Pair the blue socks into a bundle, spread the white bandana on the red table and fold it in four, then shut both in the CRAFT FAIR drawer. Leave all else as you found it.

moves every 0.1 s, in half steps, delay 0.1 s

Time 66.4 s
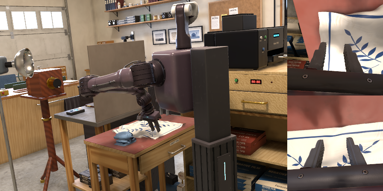C511 R524631734494600493575500434040e589535705 L507636665525593528425500567031e430554605

hold
L502506499
L502514499
L502524499
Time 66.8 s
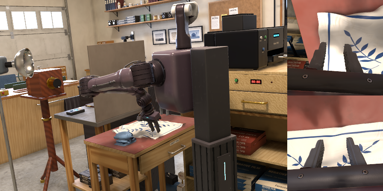C511 R524631734494600493575500434040e589535705 L507637665525593528425500567031e430554605

L502530499
L504526499
L502516499500500500469
L502506499
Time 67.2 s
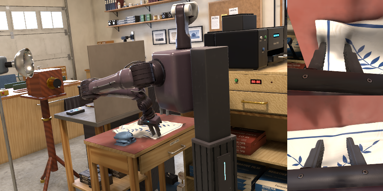C511 R524631734494600493575500434040e589535705 L507643666525593528425500567031e431557605

L501504497
hold
hold
hold
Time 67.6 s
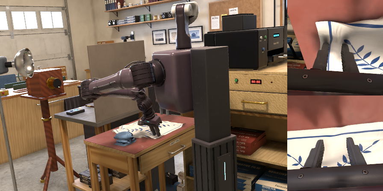C511 R524631734494600493575500434040e589535705 L508643666525593528426500567015e431558605

hold
hold
hold
L497498499496500506500
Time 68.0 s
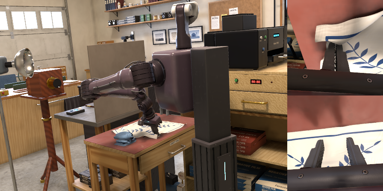C511 R524631734494600493575500434040e589535705 L508643666525593528425500567002e431558605

L497490499487500511500
L498476501476500521500e543464574
L499462503468500530500e567438597
L501456502463500534500e590420604
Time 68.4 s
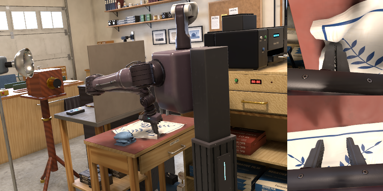C511 R523631734494600493575500434040e589535705 L507639666514598515426500567001e436554614

Re492502501 L500456500463500534500e598414588
L497466499473500527500e581430560
L497478497483500517500e562452535
L496488495e529476515
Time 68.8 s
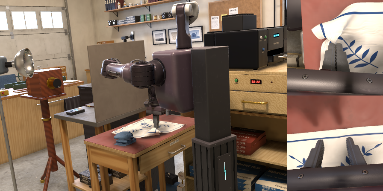C511 R524631734494600493575500434040e589535705 L507632667493599492426500567001e454537632

L497494497497500503500
hold
hold
hold
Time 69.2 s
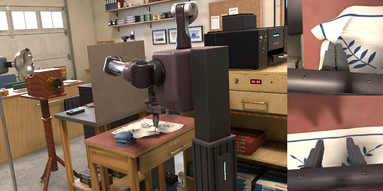C511 R524631734494600493575500434040e589535705 L506631667490599489425500567001e459534634

hold
hold
hold
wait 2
L498502494495500504500e518498508
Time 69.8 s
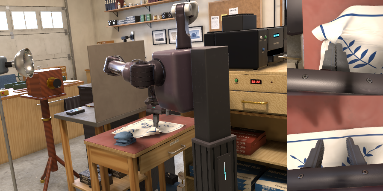C511 R524631734494600493575500434040e589535705 L507631667490599489425500567001e459534634

L497506492489500510500e538492518
L495510491480500520500e572482529
L493514488473500525500e604482535
L497520491476500521500e599496528
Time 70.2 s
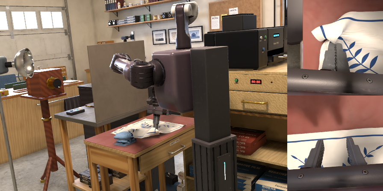C511 R524631734494600493575500434040e589535705 L506633665480595477425500567001e467532638

L501522497486500515500e574514518
L508522505496500506500
L517520511503500497500
L521516518508500493500
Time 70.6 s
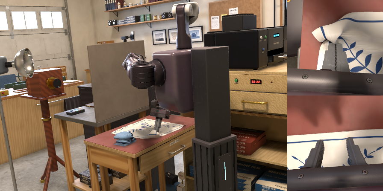C511 R524631734494600493575500434040e589535705 L507638666472591469425500567001e483533643

L522514520511500490500
L521512518514500486500
L516512515521500482500
L510510509527500475500
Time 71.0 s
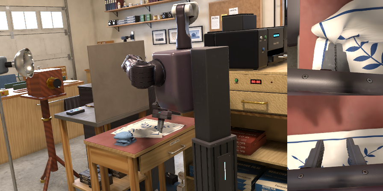C511 R524631734494600493575500434040e589535705 L512641671480595478425500566001e482535643

L506506504532502471500
L504502501535500468500e391518458
L502500499533500469500
L499500498525500476500
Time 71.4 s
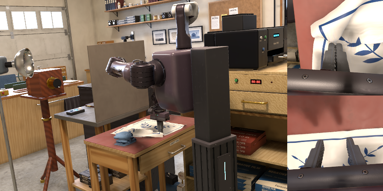C511 R524631734494600493575500434040e589535705 L513643672502600502425500567001e462536636

L502498499517500483500
hold
L501500497
hold
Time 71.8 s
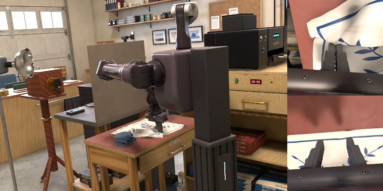C511 R524631734494600493575500434040e589535705 L513642673512599513425500567001e450538629

hold
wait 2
L499498496
hold
hold
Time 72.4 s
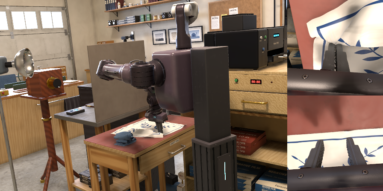C511 R524631734494600493575500434040e589535705 L513642672511599512425500567001e450538629

L499500496502500499517
hold
hold
hold
hold
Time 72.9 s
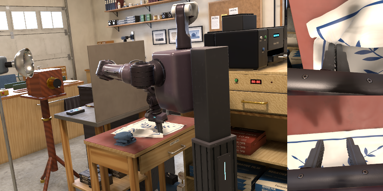C511 R524631734494600493575500434040e589535705 L513643672512598513425500567001e450538629

hold
R501498496 L501498497
R502498489 L501494497
R505498479 L499488498
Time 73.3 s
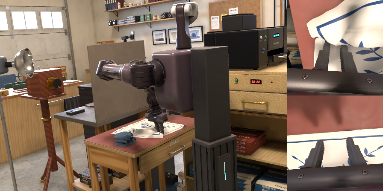C511 R524631734494600493575500434040e589535705 L513643672512598513425500567018e450538629

R510498462 L500480500
R513498447 L501476497500500500482
R517500434 L502474493499500503500
R520502425501500497500 L501474485497500503500
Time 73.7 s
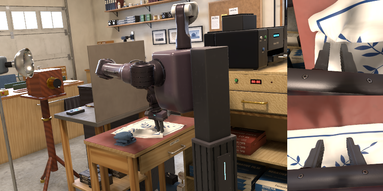C511 R526631727494600494575500434040e594535704 L514639672512598513426500567018e449536629

R522506413503500497500 L504478469492500507500
R523508405505500496500e520500497 L502484453489500510500e516482509
R523510405506500494500 L504488446489500510500e519484510
R521510410506500494500 L502492446487500511500
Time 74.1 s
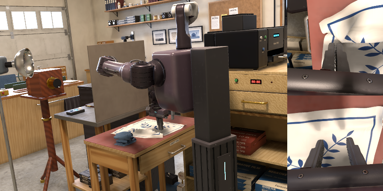C511 R531633709496600496575500434040e602536704 L514634666507599508426500567000e451533630

R515510431504500494500 L500494460490500508500
R508506457 L501496474494500506500
R503502480 L499498485
hold
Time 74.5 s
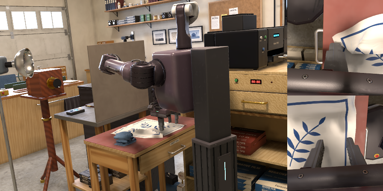C511 R534635694500600500575500433040e602537704 L515633658500600500425500567000e454531631

hold
R499498496
R499500496 L499500496
R499506496502500499500 L498506494
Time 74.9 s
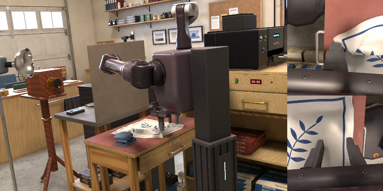C511 R535635693500600499575500433040e602537704 L515633657500600500425500567000e454531631

R499512498 L497514492
R499520498 L495524493
R499528498 L496532495
R501528497 L498534501
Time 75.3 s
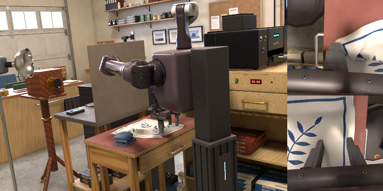C511 R535639693500600500575500433040e601538704 L514637656500600500425500567000e454533632

R501522497 L501530504
R499514498 L503522503
R499508498 L502514499
R499504498 L495506493
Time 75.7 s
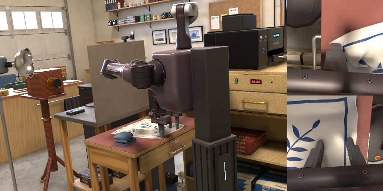C511 R535643694500600500575500433040e600541704 L514643657500600500426500567000e455537633

L489504487
L480504475e481496488
L470504464e474494482
Re497496503 L466504459e468498477
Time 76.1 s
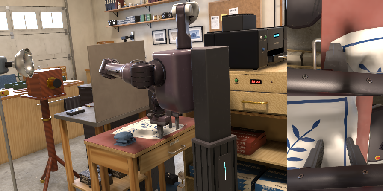C511 R535643694500600500575500433040e599541704 L512643654500600500426500567000e453537631

L465504457e468496475
L469504460
L471504461
L472504463
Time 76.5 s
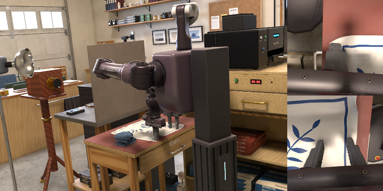C511 R535643694500600500575500433040e599541704 L505643646500600501426500567000e447536626

L473504465
L479504471
R499502498 L486502479
R499492498 L490492489
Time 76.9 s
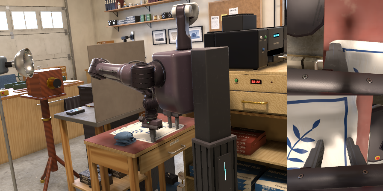C511 R535643693500600500575500433040e599541704 L501643640500600501425500567000e442535621

R499478503 L492478496500500500540
R495460515 L489458510501500497500
R491452529498500501500 L479446525503500497500
R482456551497500503500 L465448551508500493500e476462462
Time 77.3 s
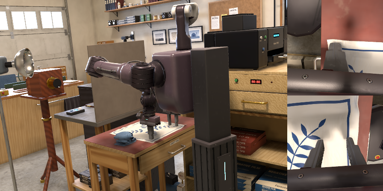C511 R534638696500600500575500434040e600539704 L498637642501600501426500567006e439532618

R475466573495500504500 L452456574509500490500e472468457
R470478587495500504500 L439468584511500490500e474484458
R469486590495500504500 L430480583511500490500e476496462
R466492589498500505500 L422496573510500492500e482508473
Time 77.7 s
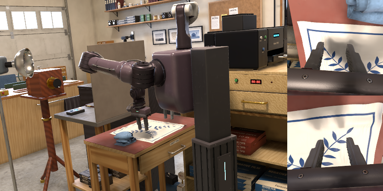C511 R528631713497600496575499433040e599535704 L487629658508599508426500567040e433525609

R468498584498500505500 L423512557507500495500e488512483
R478502563 L440516539
R486500539 L462510524504500499500
R495500517501500502500 L484504510
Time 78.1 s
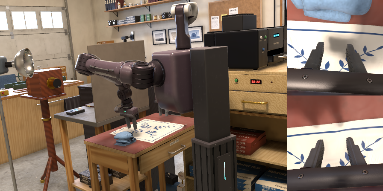C511 R522631729495600493575500434040e590535705 L472631670511599512426500567040e430527605

R501498502 L496500499
L501498497
hold
hold
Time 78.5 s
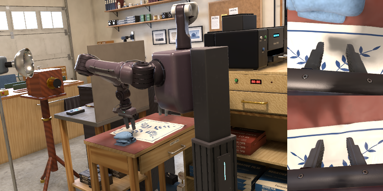C511 R521631731494600494575500434040e589536705 L471631671512598513426500567040e430528604

hold
R499500498 L502500499
R499500498
L502498499
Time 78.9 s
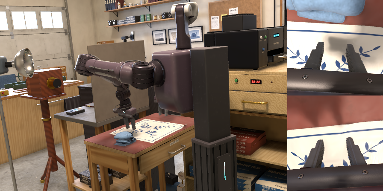C511 R521631731494600494575500434040e588536705 L471631671512598513426500567040e430528604

hold
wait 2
R501506496 L501506496500498500500
R500516494500498500500 L500516494
R499528492 L497528492500498500500
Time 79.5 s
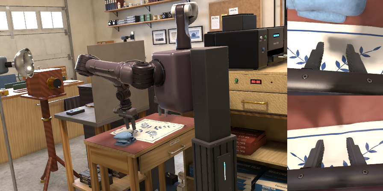C511 R521633731494600494575500434040e588536705 L471632671511598513425500566040e430528604

R501536491500498500500 L497538492500498500500
R502540493 L499540492500498500500
R500536494500498500500 L500536494
R501526496 L501526496
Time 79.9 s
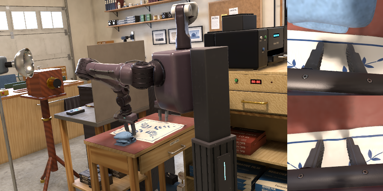C511 R521641729494600493576500435040e587540705 L470640670511598513424500565040e430532605

R501516497 L501516497
hold
L499504498
hold
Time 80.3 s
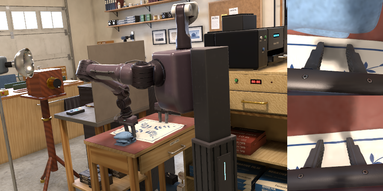C511 R521643729494600493576500435040e586542705 L470643669511598513424500565040e430535606

R501506497500500500490 L501504497500500500490
R501506497500500500490 L501504497500500500490
R501506497500500500490 L499504498500500500490
hold
R501506497500500500490 L499504498500498500490
R501506497500500500490 L501504497500498500490e505498507
